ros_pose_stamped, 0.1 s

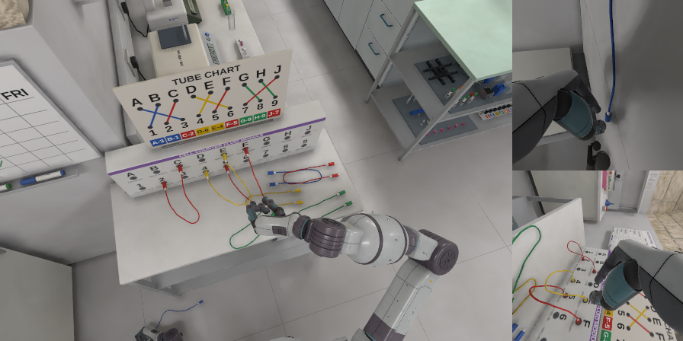R 734 -59 1103, 87 4 -50, -2 100 5, 8, tips 21 38 153, 23 78 155, 9 55 92. L 490 709 34, -35 79 -51, -90 -43 -5, 8, tips 21 -38 153, 24 -78 155, 9 -55 93. Base. Camera 427 47 2002, 42 -13 -90, -29 -96 0
right_pose: {position: {x: 0.7340, y: -0.0589, z: 1.1033}, orientation: {x: 0.004, y: 0.865, z: 0.025, w: 0.500}}
right_gripper: {position: 0.0077}
right_thumb: {thumb_x: 0.0210, thumb_y: 0.0384, thumb_z: 0.1531}
right_index: {index_x: 0.0234, index_y: 0.0781, index_z: 0.1548}
right_middle: {middle_x: 0.0090, middle_y: 0.0549, middle_z: 0.0923}
left_pose: {position: {x: 0.4896, y: 0.7087, z: 0.0335}, orientation: {x: -0.739, y: 0.454, z: 0.409, w: 0.283}}
left_gripper: {position: 0.0081}
left_thumb: {thumb_x: 0.0214, thumb_y: -0.0379, thumb_z: 0.1530}
left_index: {index_x: 0.0237, index_y: -0.0782, index_z: 0.1550}
left_middle: {middle_x: 0.0086, middle_y: -0.0546, middle_z: 0.0932}
base: {forward: 0.0000, left: 0.0000, turn_left: 0.000}

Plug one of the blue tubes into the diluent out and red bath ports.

right_pose: {position: {x: 0.7341, y: -0.0590, z: 1.1032}, orientation: {x: 0.005, y: 0.865, z: 0.025, w: 0.500}}
right_thumb: {thumb_x: 0.0210, thumb_y: 0.0385, thumb_z: 0.1531}
right_index: {index_x: 0.0233, index_y: 0.0783, index_z: 0.1548}
right_middle: {middle_x: 0.0090, middle_y: 0.0549, middle_z: 0.0924}
left_pose: {position: {x: 0.4886, y: 0.7098, z: 0.0181}, orientation: {x: -0.737, y: 0.458, z: 0.403, w: 0.291}}
left_gripper: {position: 0.0078}
left_thumb: {thumb_x: 0.0214, thumb_y: -0.0377, thumb_z: 0.1530}
left_index: {index_x: 0.0237, index_y: -0.0783, index_z: 0.1549}
left_middle: {middle_x: 0.0086, middle_y: -0.0545, middle_z: 0.0932}
base: {forward: -0.0002, left: 0.0000, turn_left: 0.000}
